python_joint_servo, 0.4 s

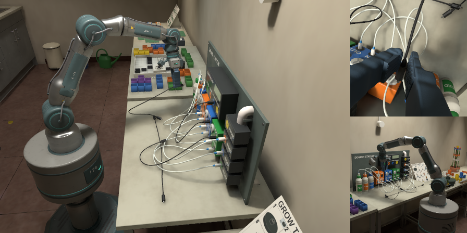R joints -46 25 82 -14 72 21, 479 380 242, 17 -14 -97, -46 86 -21, 11. Torso joints 85. Base. Camera 821 -759 849, -24 79 -56, 96 30 1
arm.servo_j([-0.797, 0.442, 1.435, -0.237, 1.254, 0.369])
arm.gripper.move(0.011)
torso.move(0.085)
base.move(0.000, 0.000, 0.000)

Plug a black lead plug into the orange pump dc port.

arm.servo_j([-0.698, 0.600, 1.356, -0.287, 1.239, 0.366])
arm.gripper.move(0.000)
